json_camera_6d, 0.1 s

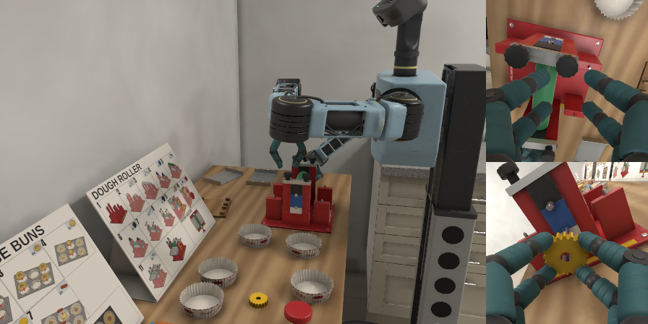R 234 61 1512, -27 31 -91, -84 39 38, 22, tips 19 -20 131, 19 18 131, -19 16 131, -19 -18 131. L 138 0 1261, 2 95 32, -100 0 8, 31, tips 19 24 131, 19 -23 131, -19 -23 131, -19 24 131. Base. Camera 612, -2 -95 -32
{"right": {"position": [0.234, 0.061, 1.512], "rotation": [-0.471, -0.868, -0.159, -0.841, 0.388, 0.376], "gripper": 0.022, "thumb": [0.019, -0.020, 0.131], "index": [0.019, 0.018, 0.131], "middle": [-0.019, 0.016, 0.131], "ring": [-0.019, -0.018, 0.131]}, "left": {"position": [0.138, 0.000, 1.261], "rotation": [-0.076, 0.318, -0.945, -0.997, -0.001, 0.080], "gripper": 0.031, "thumb": [0.019, 0.024, 0.131], "index": [0.019, -0.023, 0.131], "middle": [-0.019, -0.023, 0.131], "ring": [-0.019, 0.024, 0.131]}, "base": [0.000, 0.000, 0.000]}

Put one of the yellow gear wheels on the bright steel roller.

{"right": {"position": [0.234, 0.061, 1.511], "rotation": [-0.455, -0.874, -0.167, -0.850, 0.371, 0.374], "gripper": 0.007, "thumb": [0.018, -0.018, 0.129], "index": [0.019, 0.012, 0.129], "middle": [-0.019, 0.011, 0.128], "ring": [-0.019, -0.012, 0.129]}, "left": {"position": [0.138, 0.000, 1.261], "rotation": [-0.076, 0.318, -0.945, -0.997, -0.001, 0.080], "gripper": 0.031, "thumb": [0.019, 0.024, 0.131], "index": [0.019, -0.024, 0.131], "middle": [-0.019, -0.023, 0.131], "ring": [-0.019, 0.024, 0.132]}, "base": [0.000, 0.000, 0.000]}
